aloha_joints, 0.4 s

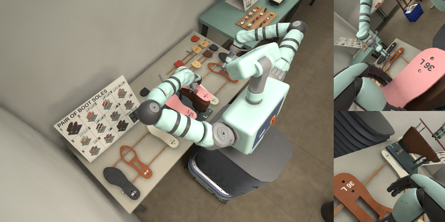R joints 22 107 -33 118 154 -60 -72, 359 -344 67, 0 0 -100, 0 100 0, 63, tips 13 2 105, 18 77 105, 3 77 105. L joints 128 64 -98 129 126 -39 2, 367 14 215, 0 0 -100, -1 100 0, 53, tips 13 -5 104, 18 -70 105, 3 -73 105. Torso joints 164. Base. Camera 32 600 1158, 32 -35 -88, -74 -67 -1
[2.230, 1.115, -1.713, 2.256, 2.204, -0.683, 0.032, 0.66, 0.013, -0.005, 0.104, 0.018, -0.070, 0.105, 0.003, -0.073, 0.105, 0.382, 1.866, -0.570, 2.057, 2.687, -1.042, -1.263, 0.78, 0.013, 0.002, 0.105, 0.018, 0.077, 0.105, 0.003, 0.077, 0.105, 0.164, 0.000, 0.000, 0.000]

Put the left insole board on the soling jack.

[2.229, 1.115, -1.726, 2.266, 2.165, -0.660, 0.053, 0.48, 0.014, -0.023, 0.103, 0.017, -0.059, 0.104, 0.004, -0.066, 0.104, 0.382, 1.866, -0.570, 2.057, 2.686, -1.042, -1.263, 0.79, 0.013, 0.001, 0.105, 0.018, 0.077, 0.105, 0.003, 0.077, 0.105, 0.164, 0.000, 0.000, 0.000]
